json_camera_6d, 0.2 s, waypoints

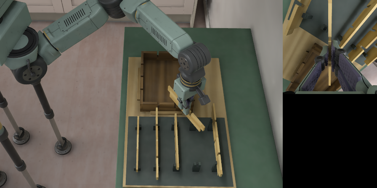R 147 41 1218, 0 57 82, -84 45 -31, 4. Camera 1147, 0 -57 -82
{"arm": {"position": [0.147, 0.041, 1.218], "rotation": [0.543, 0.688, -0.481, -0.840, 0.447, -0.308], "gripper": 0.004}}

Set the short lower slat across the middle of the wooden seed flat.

{"arm": {"position": [0.137, 0.016, 1.235], "rotation": [0.680, 0.604, -0.416, -0.733, 0.556, -0.392], "gripper": 0.000}}
